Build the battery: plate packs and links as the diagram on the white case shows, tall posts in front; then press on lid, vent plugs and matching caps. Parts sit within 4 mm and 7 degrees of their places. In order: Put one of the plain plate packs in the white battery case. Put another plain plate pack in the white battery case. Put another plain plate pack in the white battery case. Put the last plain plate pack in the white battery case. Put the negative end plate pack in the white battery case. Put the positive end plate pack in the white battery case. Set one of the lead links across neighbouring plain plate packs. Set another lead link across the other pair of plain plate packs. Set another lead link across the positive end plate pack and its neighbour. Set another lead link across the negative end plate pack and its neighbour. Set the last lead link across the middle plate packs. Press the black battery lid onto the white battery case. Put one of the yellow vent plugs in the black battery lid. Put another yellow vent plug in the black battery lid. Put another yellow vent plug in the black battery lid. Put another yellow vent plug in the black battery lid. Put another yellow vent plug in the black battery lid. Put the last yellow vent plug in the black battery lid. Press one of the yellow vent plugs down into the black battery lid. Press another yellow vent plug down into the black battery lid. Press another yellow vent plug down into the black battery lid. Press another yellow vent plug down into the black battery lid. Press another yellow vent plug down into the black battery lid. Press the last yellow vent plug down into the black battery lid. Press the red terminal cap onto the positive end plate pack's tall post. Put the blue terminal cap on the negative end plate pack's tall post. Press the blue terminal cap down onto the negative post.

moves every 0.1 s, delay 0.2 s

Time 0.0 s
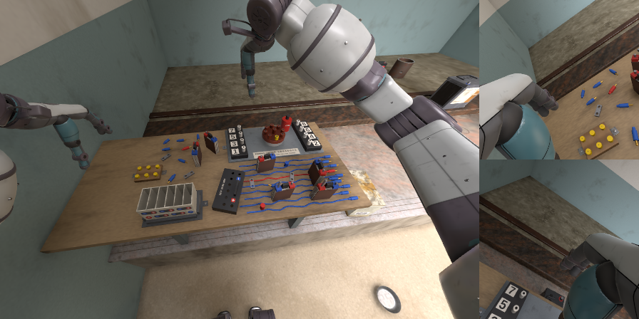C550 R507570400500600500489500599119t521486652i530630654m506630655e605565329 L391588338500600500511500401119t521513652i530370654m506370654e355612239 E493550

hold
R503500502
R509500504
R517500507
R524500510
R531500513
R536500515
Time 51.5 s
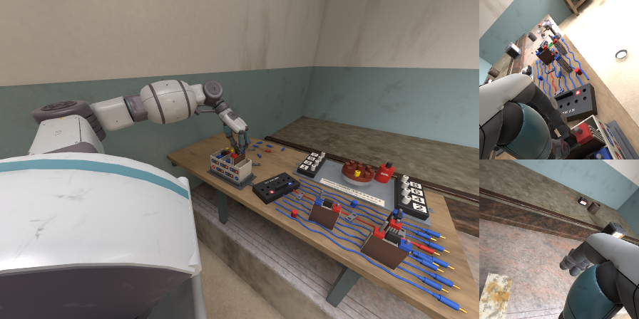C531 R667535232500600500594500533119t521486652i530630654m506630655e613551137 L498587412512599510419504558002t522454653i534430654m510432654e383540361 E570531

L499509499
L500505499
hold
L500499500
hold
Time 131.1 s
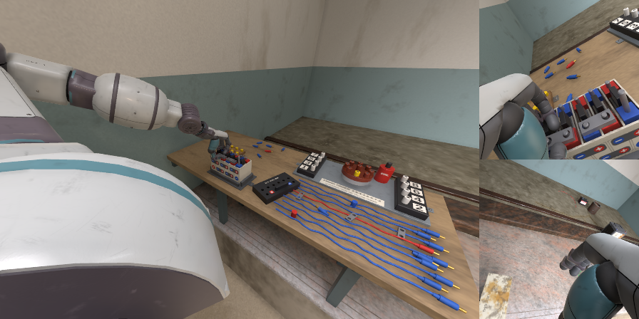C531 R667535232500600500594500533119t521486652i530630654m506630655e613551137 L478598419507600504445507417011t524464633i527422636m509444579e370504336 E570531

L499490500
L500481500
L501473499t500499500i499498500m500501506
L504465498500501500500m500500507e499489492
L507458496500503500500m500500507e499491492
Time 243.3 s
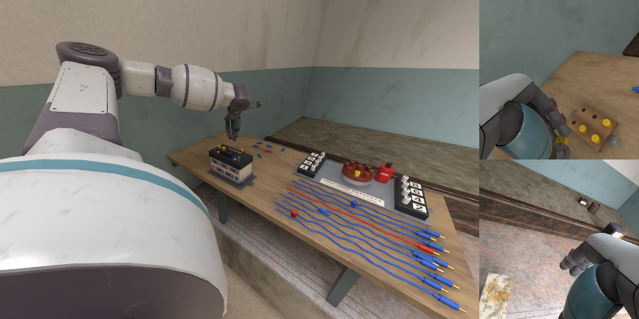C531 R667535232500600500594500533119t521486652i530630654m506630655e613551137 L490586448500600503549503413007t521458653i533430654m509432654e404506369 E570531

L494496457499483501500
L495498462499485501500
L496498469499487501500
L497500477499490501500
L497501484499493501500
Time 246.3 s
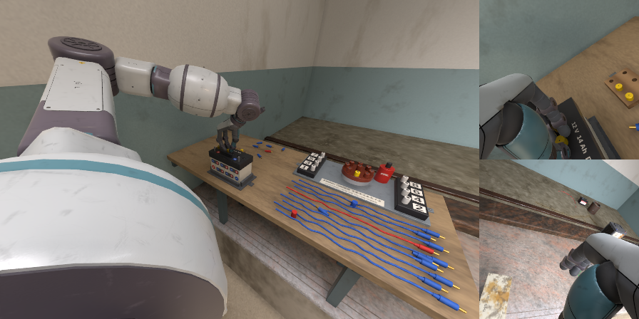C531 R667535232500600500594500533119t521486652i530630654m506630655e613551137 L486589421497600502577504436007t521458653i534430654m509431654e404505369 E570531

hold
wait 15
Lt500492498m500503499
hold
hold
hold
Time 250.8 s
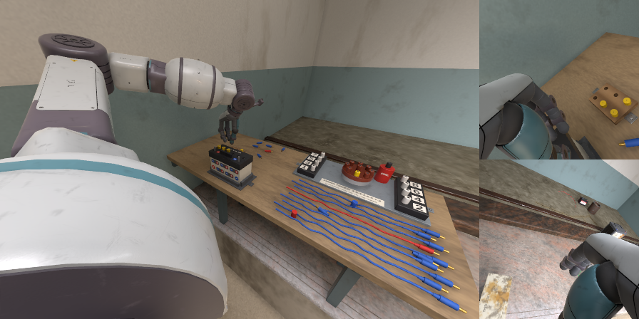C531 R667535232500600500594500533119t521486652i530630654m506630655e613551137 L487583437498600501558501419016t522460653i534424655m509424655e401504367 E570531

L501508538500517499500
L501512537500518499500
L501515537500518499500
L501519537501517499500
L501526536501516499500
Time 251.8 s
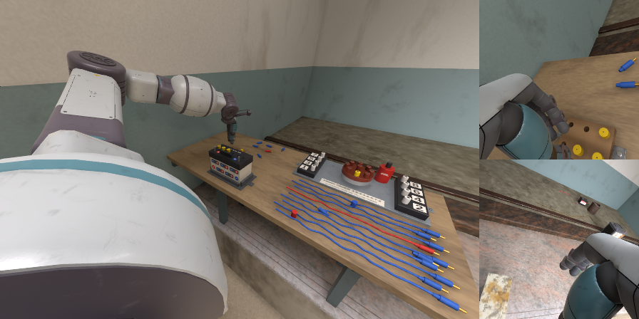C531 R667535232500600500594500533119t521486652i530630654m506630655e613551137 L488603471499600499508499400016t522460653i534424655m509424655e406513373 E570531

L500509500
hold
hold
hold
L501504500t500503500i500497500m500497500
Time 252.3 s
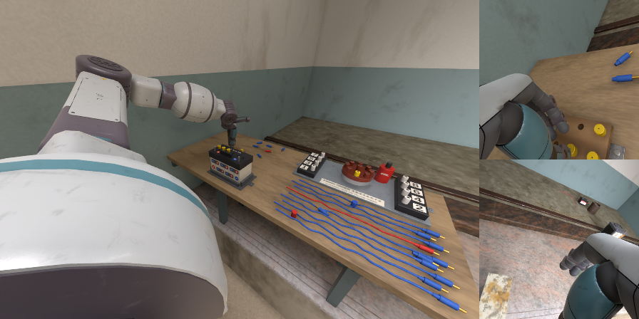C531 R667535232500600500594500533119t521486652i530630654m506630655e613551137 L488608471500600500507500400016t522460653i534424655m509424655e407515374 E570531

L501509500e500507502
L500513500
L500514500
L500513500
L500512500
L500509500
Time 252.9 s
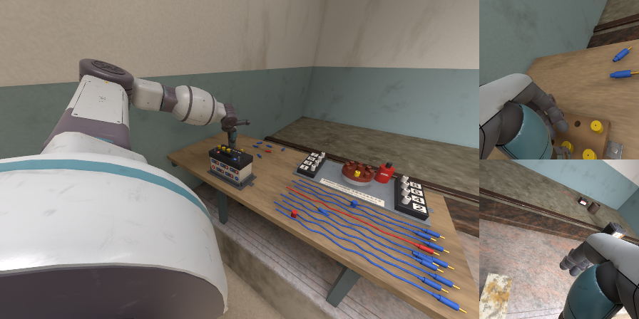C531 R667535232500600500594500533119t521486652i530630654m506630655e613551137 L489613471500600500507500400022t521463653i534421655m509421655e407517375 E570531

L500506500
L500503500
hold
hold
hold
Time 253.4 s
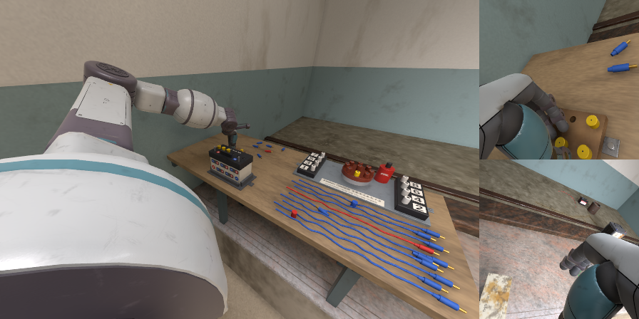C531 R667535232500600500594500533119t521486652i530630654m506630655e613551137 L489616471500600500507500400022t522463653i534421655m509421655e408518376 E570531

Lt500499501i500502500m500502500
Lt500496500i500505500m500505500
Lt500495500m500505500
Lt500494500i500505500m500505500
Li500505500m500505500
Lt500501500i500505500m500505500
Li500506500m500506500
Li500506500m500500499
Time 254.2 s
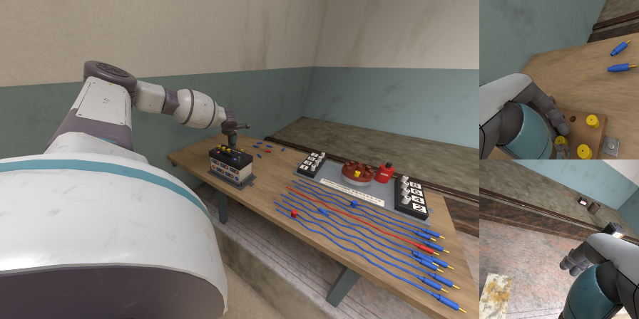C531 R667535232500600500594500533119t521486652i530630654m506630655e613551138 L489616471500600500507500400011t522459654i534428655m509428655e408518376 E570531

Lt500498499i500502499m500501499
L500501500t500491498i499501498m500502498
Lt501486497i498503498m500506498
hold
Lt501489497
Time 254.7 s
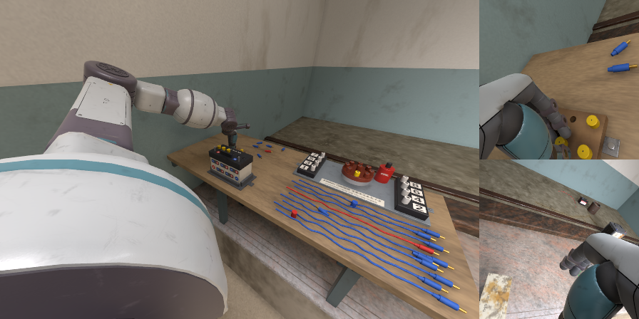C531 R667535232500600500594500533119t521486652i530630654m506630655e613551137 L489616471500600500507500400008t522459653i534432654m509430654e408518376 E570531

L500499501t501489496i499505498m499507497
L500497501t501487496i499506498
L500493500t500489497i499505498
L500489500t500491498i499504499m500505498
L500481499
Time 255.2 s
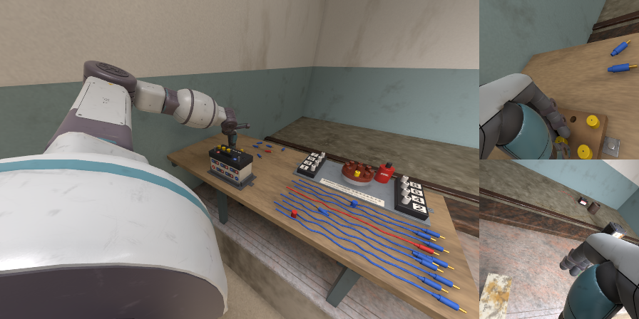C531 R667535232500600500594500533119t521486652i530630654m506630655e613551137 L489616471500600500507500400006t522458653i533432654m509430655e408518375 E570531

L500474496500499500500
L500466490500496500500
L501462483500493500500
L502461474500489500500t500490497
L503464466500486500500t500488496i499505498m499506497e492488491
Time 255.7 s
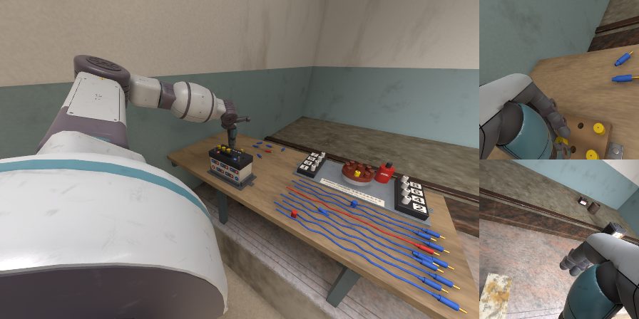C531 R667535232500600500594500533119t521486652i530630654m506630655e613551137 L489603469500600500511500401007t522458653i533432655m509430655e405512372 E570531

L503470461501483501500t500487496m499507497e493490492
L503476459500482501500t500486496i499506498
L503482458500482501500t500487496
L503486458500482501500
L504490458500482501500
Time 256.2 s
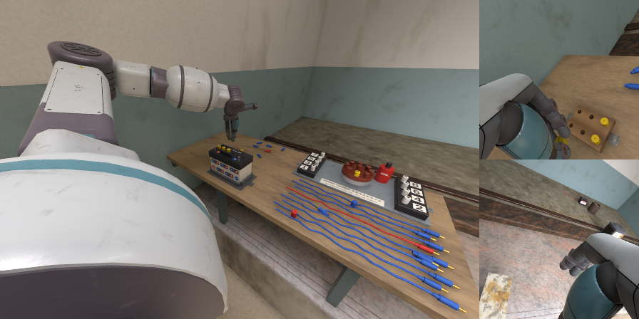C531 R667535232500600500594500533119t521486652i530630654m506630655e613551138 L490587451500600502537502407006t522457653i533432655m508430655e401506368 E570531

L504493458499482501500
L504496458499482501500
L503498459499483501500e507507507
L503500464499485501500e506507507
L502502470499487501500e507500505
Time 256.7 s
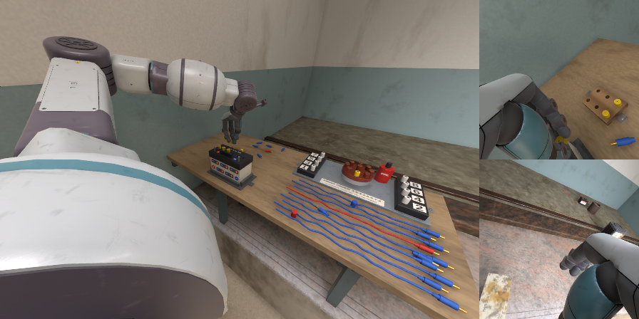C531 R667535232500600500594500533119t521486652i530630654m506630655e613551137 L491582427498600504566504425006t522457653i533432655m508430655e403506369 E570531

L502503478499490501500e509496504
L502505485499493501500e508495503
L502504492e504495501
Lt499492498i499503499m500506498e502499501
hold
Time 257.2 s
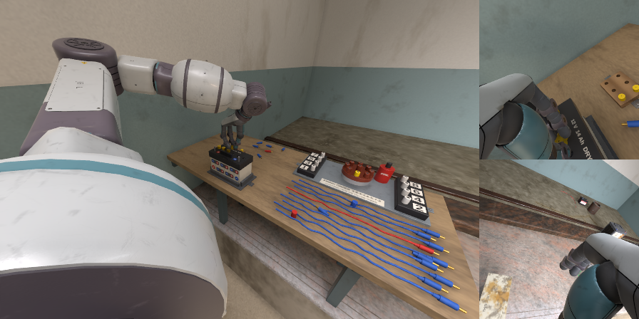C531 R667535232500600500594500533119t521486652i530630654m506630655e613551137 L492583417497600503577504436006t522457653i533432655m508430655e406504370 E570531

Lm500506497
Lt499491497
L500503500e502496499
L501506500e504492499
L501508500e506491500
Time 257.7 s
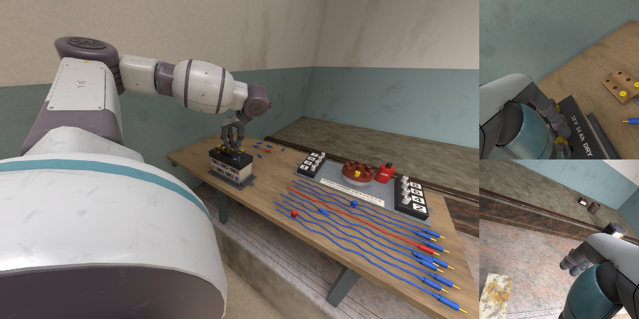C531 R667535232500600500594500533119t521486652i530630654m506630655e613551137 L492584417497600502577504436007t522458653i533432655m509430655e407504370 E570531

L501507500e505492500
L500507500e504496500
L500506500
L500505500
L500504500
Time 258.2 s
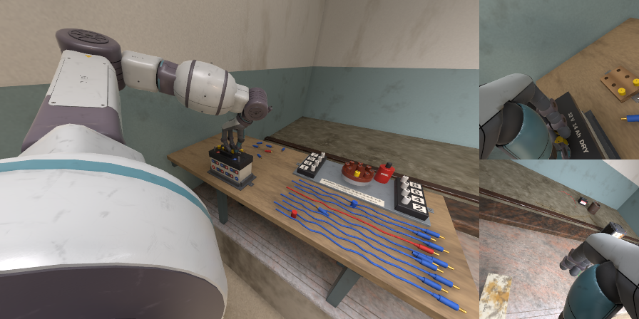C531 R667535232500600500594500533119t521486652i530630654m506630655e613551137 L492587417497600502577504436007t522458653i533432655m509430655e409501370 E570531

L500503500
L500502500
Lt498489497i500504498
L500502501t499488496i500505498m500506497
Lt499486496i499505498m500507497
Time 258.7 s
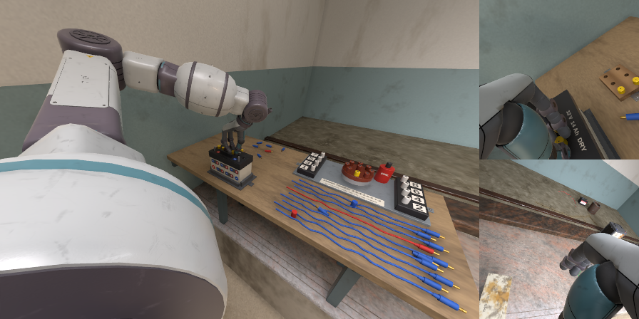C531 R667535232500600500594500533119t521486652i530630654m506630655e613551138 L492588417497600503577504436007t522458653i533432655m509430654e409502371 E570531

hold
Lt499490497i499503499m500505498
L500502501500500500500t500497499i500501499m500502499
Lt500501500i501500500m500499500
Li500499500
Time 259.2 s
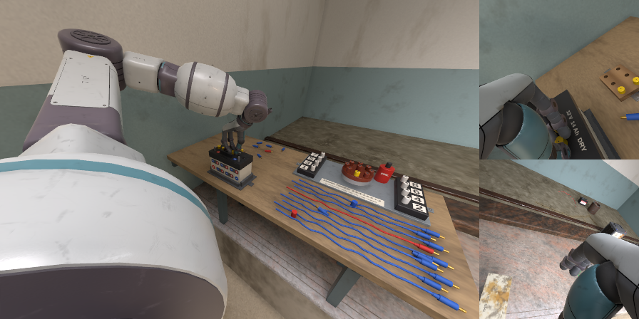C531 R667535232500600500594500533119t521486652i530630654m506630655e613551138 L492588417497600503577504436007t522459653i534433654m509431654e409502371 E570531

Lt499500500i500499500m500498500
Lt499501500i500498500m500498500
Lt499503500i500496500m500495501
Li500496500m500495501
Lt499503499i500498500m500494501
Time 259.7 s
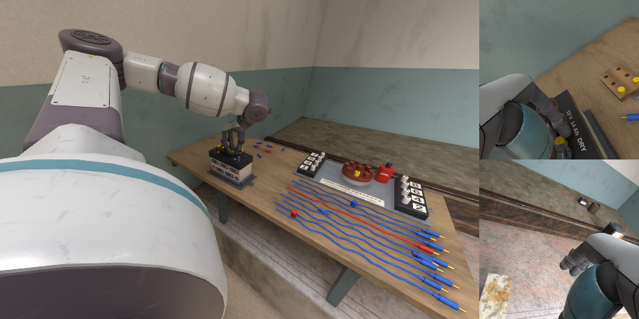C531 R667535232500600500594500533119t521486652i530630654m506630655e613551138 L492589417497600503577504436010t522460653i534431654m508430653e409502371 E570531

hold
Lt500500499m500494502
L500501500t500498500m501494502
L501500500t500497500
L500498501t500498501
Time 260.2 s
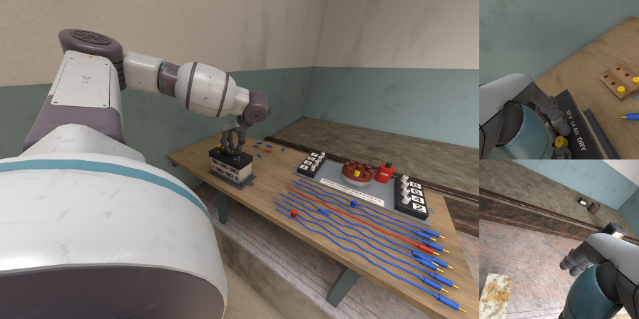C531 R667535232500600500594500533119t521486652i530630654m506630655e613551138 L492589417497600503577504436015t521463652i534428654m508427653e409502371 E570531

L499496502m501496502
L499492502
L499488503
L500487512500502500500
L502489522500504499500i500498500m499500500
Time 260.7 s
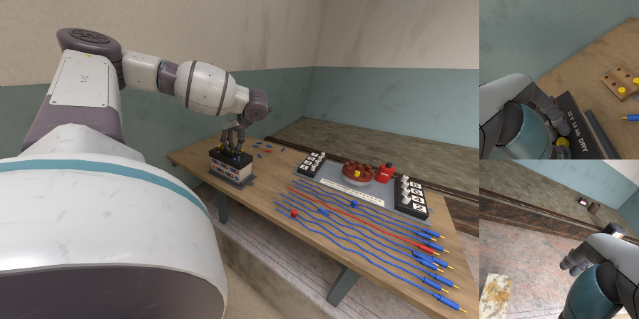C531 R667535232500600500594500533119t521486652i530630654m506630655e613551137 L492586417497600503577504436015t521461653i534428654m509423655e409501370 E570531

L503495535499506499500i500496500m499501499
L503500544499507499500m500501499
L504505550499508499500i500497501
L504509553500509499500
L504515554500510499500
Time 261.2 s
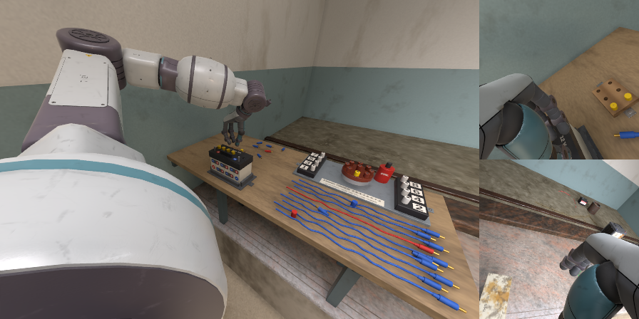C531 R667535232500600500594500533119t521486652i530630654m506630655e613551137 L493583432498600501571502430017t521461653i534425654m509423654e410503372 E570531

L503521552500509499500
L503529548501508499500
L503535541501507499500
L502537530501505499500
L501534518501503499500
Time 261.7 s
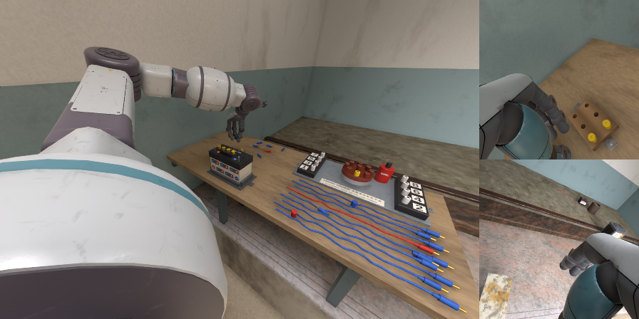C531 R667535232500600500594500533119t521486652i530630654m506630655e613551137 L495593458499600499560500420017t521461653i534423655m509423654e416514378 E570531

L501528508
L500520503501501500500
L500510501
L500504500
hold
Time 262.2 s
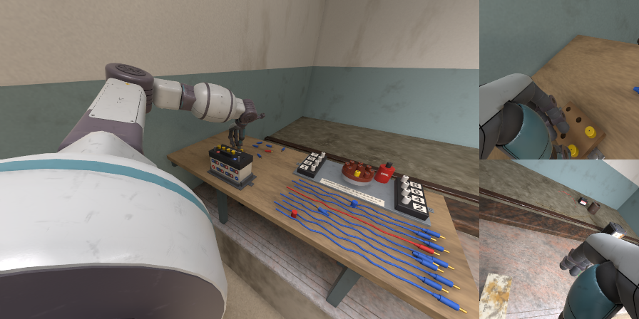C531 R667535232500600500594500533119t521486652i530630654m506630655e613551137 L496607465499600499556500417017t521461653i534423655m509423654e419519381 E570531

hold
L500504500t500501500i499499500m500499500
L500508500t500502500i499498500m500497500
L500513500i500498500
L500514500501500499500
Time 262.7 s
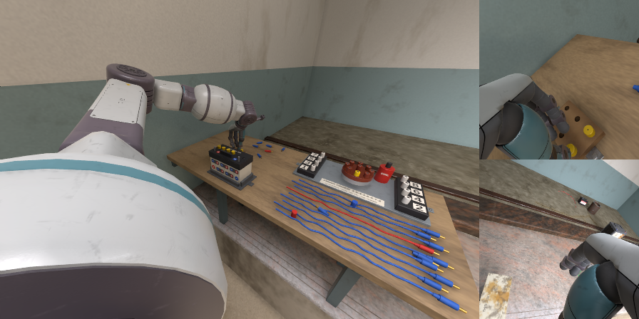C531 R667535232500600500594500533119t521486652i530630654m506630655e613551137 L496609465500600500556500417019t521462653i533423655m509422654e419520381 E570531

L500513499
L500511500
L500509500
L499507500
hold
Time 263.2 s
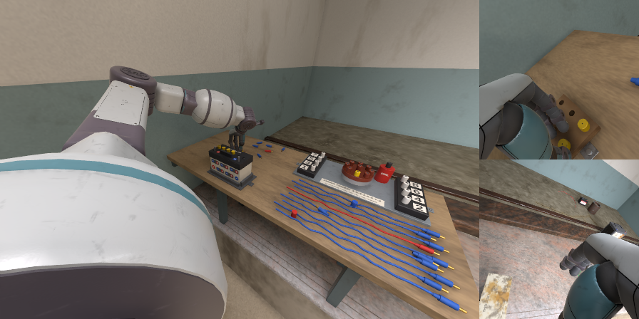C531 R667535232500600500594500533119t521486652i530630654m506630655e613551137 L496615465501600501556500417022t521463653i534421655m509420654e420522382 E570531

L500501500
hold
Li500499500
Lt500498500i500502500m500502500
Lt500495500i500506500m500505500
hold
